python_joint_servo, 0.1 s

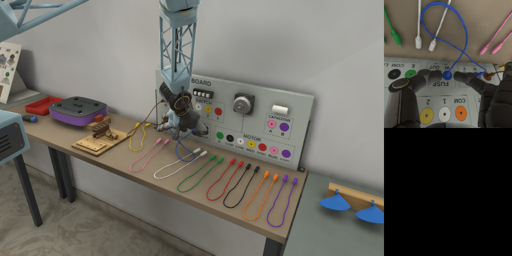R joints 50 60 29 110 -1 -16 -127, 761 -256 81, 61 3 -79, 3 100 6, 23, tips 0 -24 158, 30 125 157, 0 22 160, -30 125 157. Torso joints 645. Camera -171 -590 601, 84 29 -45, 34 -94 2
arm.servo_j([0.871, 1.053, 0.504, 1.920, -0.020, -0.278, -2.215])
arm.gripper.move(0.023)
arm.move_thumb(0.000, -0.024, 0.158)
arm.move_index(0.030, 0.125, 0.157)
arm.move_middle(0.000, 0.022, 0.160)
arm.move_ring(-0.030, 0.125, 0.157)
torso.move(0.645)

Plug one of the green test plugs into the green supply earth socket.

arm.servo_j([0.751, 0.922, 0.358, 1.971, 0.200, -0.196, -2.342])
arm.move_index(0.030, 0.124, 0.157)
torso.move(0.646)
